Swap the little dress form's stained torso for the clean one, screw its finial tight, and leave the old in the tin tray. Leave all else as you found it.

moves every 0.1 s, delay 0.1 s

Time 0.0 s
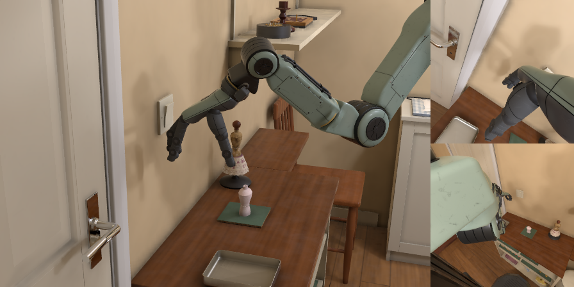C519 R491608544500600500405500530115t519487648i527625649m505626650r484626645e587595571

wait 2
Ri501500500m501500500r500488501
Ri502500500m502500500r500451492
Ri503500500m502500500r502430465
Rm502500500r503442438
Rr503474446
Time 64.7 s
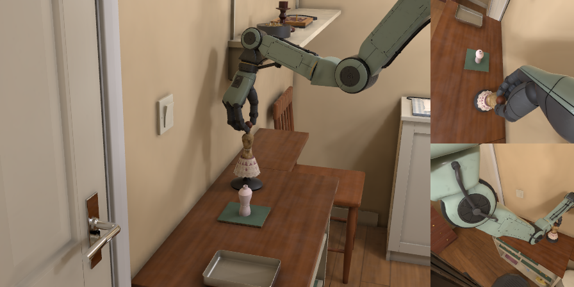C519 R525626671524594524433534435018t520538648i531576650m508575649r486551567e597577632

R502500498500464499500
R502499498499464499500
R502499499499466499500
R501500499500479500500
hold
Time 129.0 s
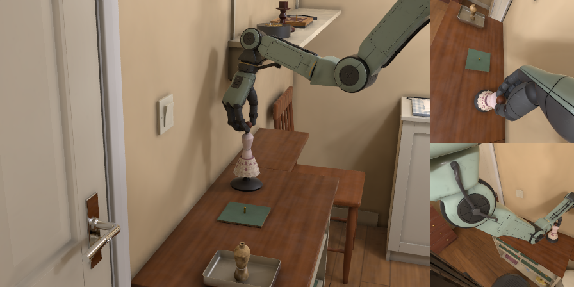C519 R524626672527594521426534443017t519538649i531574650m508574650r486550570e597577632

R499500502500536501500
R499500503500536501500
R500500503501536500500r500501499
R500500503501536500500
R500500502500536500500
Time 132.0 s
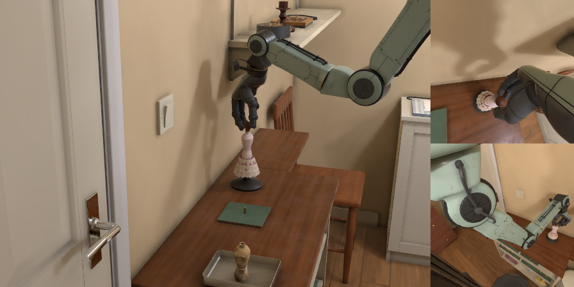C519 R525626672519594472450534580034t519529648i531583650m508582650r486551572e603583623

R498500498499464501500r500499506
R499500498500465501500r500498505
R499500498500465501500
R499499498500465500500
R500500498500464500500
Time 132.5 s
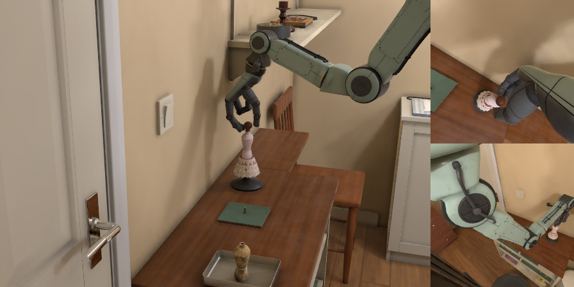C519 R524626672532594490411534530034t519529648i531583650m508583650r487548579e603582626

R500500498499464500500
R500500498499465500500
R500500498500465500500
R501500498500465500500
R501499498500465500500
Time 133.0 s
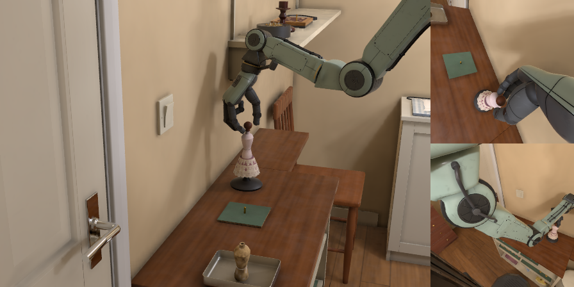C519 R524626672532594513412534466034t519529648i531583650m508583650r487548579e600579630

R501500498500464500500
R501500498500464500500
R502500498499465499500
R502499499499465499500
R502499499500465500500
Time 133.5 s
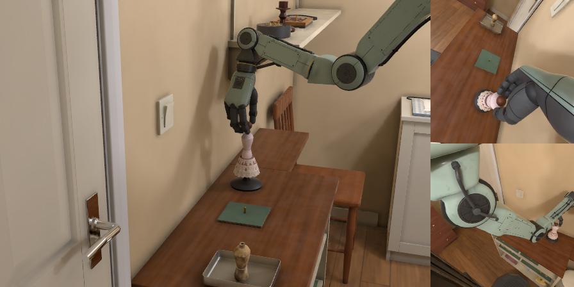C519 R524626671517594530454534418034t519529648i531583650m508583650r487548579e595575633

R502500500500465500500
R502500500500467499500
R501500500500480500500
R500500500500493500500
hold
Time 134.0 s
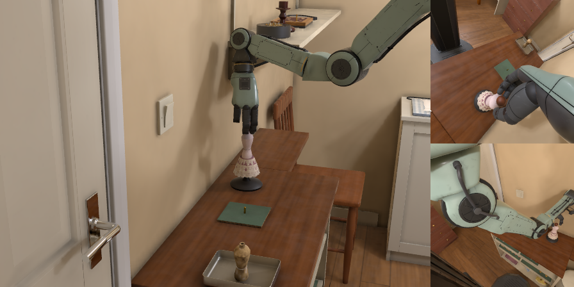C519 R525626671499594534501534406034t519529648i531583650m508583650r487548579e591572633

hold
Rt500501501i500497500m500497500
Rt500505501i500494500m500494500
Rt500508500i500491500m500491500
Ri500494500m500494500
Rt500506499i500494499m500499499
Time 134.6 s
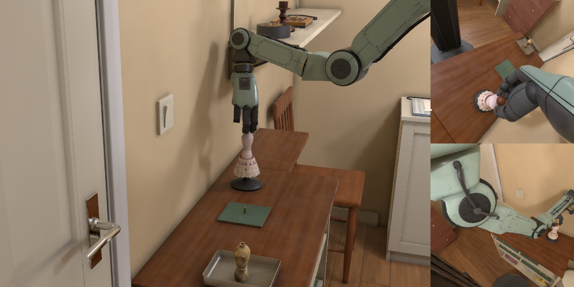C519 R525626671499594534501534406022t519535649i531576650m508576651r487548579e590572634

Rt500501500i499498500m500497499
Rt501506498i499496499m500495498r500500499
Rt501511497i499494498m500492497r500500496
R500500500500503500500t501512497i499493498
R499500500500516500500t501512497i499493498m499492497r500500496
R498500500500529500500r500500497
R498500501500535500500t502513496r500500497
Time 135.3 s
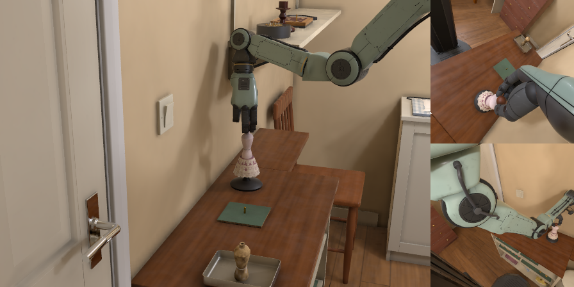C519 R525626671503594534492534406018t519537648i531573650m508575650r487548575e591572634

R498500501500536500500i498493498m500492497r500501497
R498500501500536501500r500501497
R498500502500536501500r500501497
R498499502500536501500
R499499502501536500500t501513497r500501498
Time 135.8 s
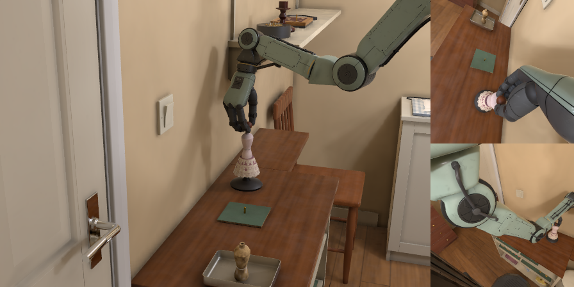C519 R524626671524594524434534433017t520537648i531574650m508574650r487549570e596576632

R499500502501536500500
R499500502500536501500
R500500503500536501500r500502499
R500500503500536500500
R500500503501536500500
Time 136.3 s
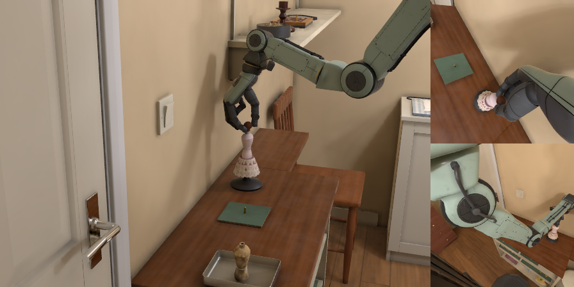C519 R524626672534594503406534491017t520537648i531574650m508574650r486551568e601580629

R500500502501536500500
R501500502500536500500
R501500503500535500500
R502500503501536500500
R502500502501536500500
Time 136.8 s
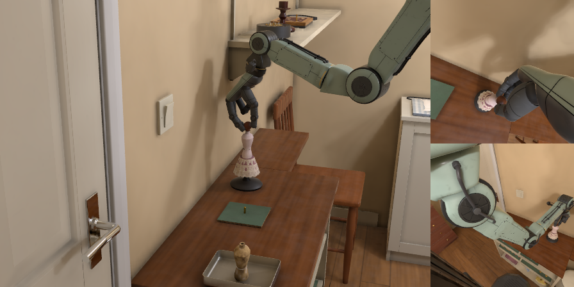C519 R524626672529594480422535553017t520537649i531574650m508574650r486552567e604582625

R502500501501536500500
R502500502500536500500
R502500501500536500500
R503500501500536500500
R503500501500536499500
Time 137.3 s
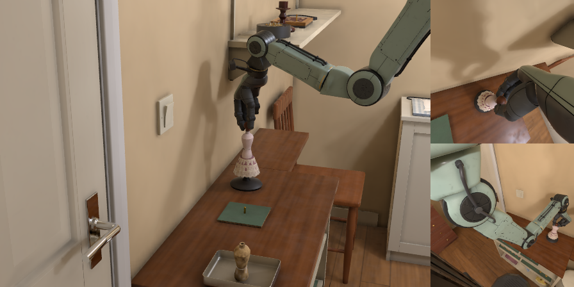C519 R524626672509594467474534590017t520537649i531574650m508574650r486552567e603583622

R502500500500533499500t500513496m500493498
R501500500501520500500
hold
hold
Rt500511497i499495498m499495498
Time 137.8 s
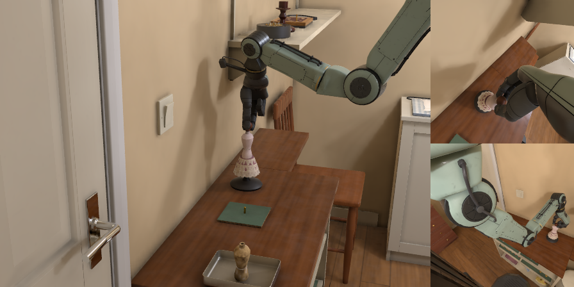C519 R524626672493594467517534592018t519537648i531573650m508574650r486552567e601582622

Rt500503499i500498499m500498499
R501500500500497499500t500499500i500501500m501500500
R501500500500494499500m500501500
R500499500500482500500t499500500i500501500m500501500
R499499500499470500500t499500500i500501500m500502500
